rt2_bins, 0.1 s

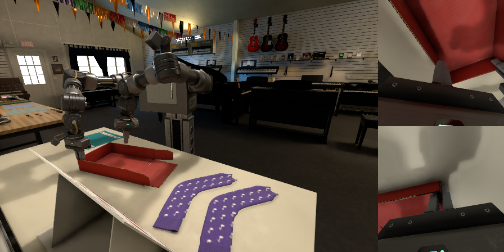R 596 -184 841, 0 0 -100, 4 -100 0, 9. L 423 -57 901, 0 -20 -98, 81 -57 12, 0. Base. Camera 1098 591 1254, -88 -37 -30, -38 92 -2

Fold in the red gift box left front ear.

0 128 128 128 128 128 128 255 123 140 128 132 126 114 255 128 128 128
